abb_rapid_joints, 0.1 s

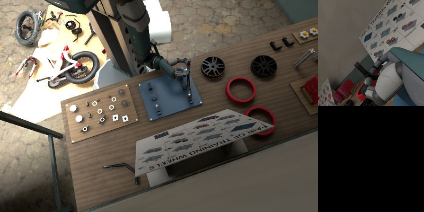R joints -92 96 87 -101 87, 2 578 96, -63 77 8, 77 62 12, 1, tips 19 34 106, 20 56 107, 6 45 63. Torso joints 820. Base. Camera 417 752 825, -25 -25 -94, -55 83 -7
MoveAbsJ [-92.4,96.3,87.1,-101.0,87.2], vmax, fine, tool0;
g_MoveTo 1.3;
Set_thumb [19.0,33.9,106.2];
Set_index [19.5,55.7,107.2];
Set_middle [6.2,44.7,62.8];
Set_torso [820.1];
Set_base [0.0,0.0,0.0];

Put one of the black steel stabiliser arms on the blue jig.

MoveAbsJ [-92.4,96.7,86.5,-100.8,87.1], vmax, fine, tool0;
g_MoveTo 0.0;
Set_thumb [19.8,44.1,102.1];
Set_index [21.6,41.9,96.8];
Set_middle [6.2,44.5,63.4];
